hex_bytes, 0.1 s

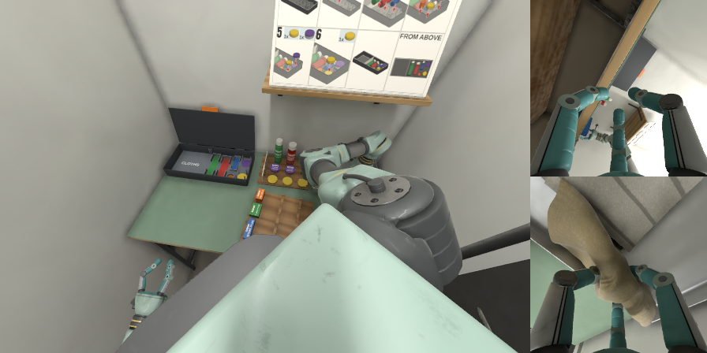R 401 691 497, -1 100 -3, 99 1 14, 32, tips 0 -25 146, 16 11 147, -25 12 147. L -362 726 158, 12 0 99, -87 -49 10, 33, tips 0 25 147, 21 -12 147, -22 -12 147. Base. Head -42 52. Camera 1538, 0 79 61, 100 0 0

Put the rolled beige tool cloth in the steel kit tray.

800800800800800800BB28007E77FC8278147FA7F28127FE800800800800800800C3A800800800800800800800800800800800800800800
